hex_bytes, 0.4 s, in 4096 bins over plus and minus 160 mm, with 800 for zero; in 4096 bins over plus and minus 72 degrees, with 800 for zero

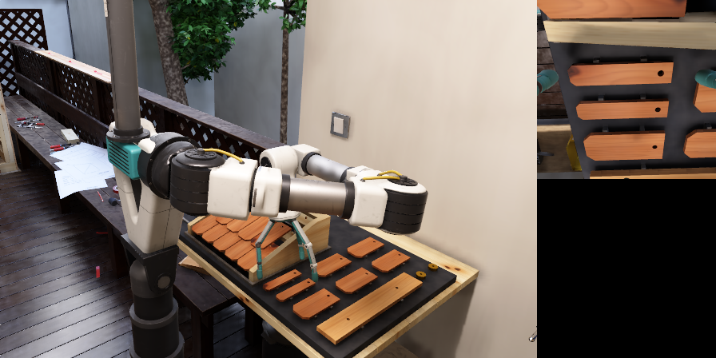R 85 677 985, 17 97 -19, 98 -14 16, 160, tips 0 -86 199, 75 44 199, -75 43 199. Base. Camera 764, 1 39 92, 100 -3 0

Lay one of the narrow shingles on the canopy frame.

8027F681D800800800153800800800800800800800800800800800800
